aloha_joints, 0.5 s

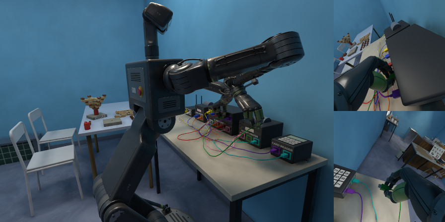R joints 112 48 -124 128 -92 110 10, 342 -310 187, 14 -12 -98, -36 -93 6, 10, tips 15 35 124, 24 60 125, 6 58 125, -11 43 56, -22 42 51. L joints 85 -3 -104 69 -112 112 -20, 510 35 119, 16 6 -99, -5 -100 -7, 9, tips 16 -35 123, 24 -61 126, 5 -57 125, -10 -43 56, -22 -42 51. Torso joints 426. Base. Camera -351 -751 444, 48 84 -24, 86 -51 -5
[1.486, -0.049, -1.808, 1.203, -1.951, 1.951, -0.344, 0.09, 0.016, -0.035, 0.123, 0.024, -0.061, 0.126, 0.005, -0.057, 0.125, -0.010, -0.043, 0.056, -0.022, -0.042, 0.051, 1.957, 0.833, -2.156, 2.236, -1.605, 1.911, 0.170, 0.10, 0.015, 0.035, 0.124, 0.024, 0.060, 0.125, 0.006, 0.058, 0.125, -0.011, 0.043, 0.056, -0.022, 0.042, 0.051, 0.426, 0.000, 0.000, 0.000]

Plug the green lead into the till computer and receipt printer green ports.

[1.493, -0.036, -1.802, 1.238, -1.944, 1.966, -0.325, 0.25, 0.015, -0.026, 0.124, 0.024, -0.068, 0.126, 0.007, -0.068, 0.125, -0.010, -0.040, 0.064, -0.021, -0.040, 0.056, 1.958, 0.833, -2.155, 2.240, -1.603, 1.912, 0.174, 0.00, 0.017, 0.052, 0.118, 0.023, 0.051, 0.122, 0.006, 0.051, 0.122, -0.011, 0.044, 0.055, -0.021, 0.041, 0.052, 0.426, 0.000, 0.000, -0.001]
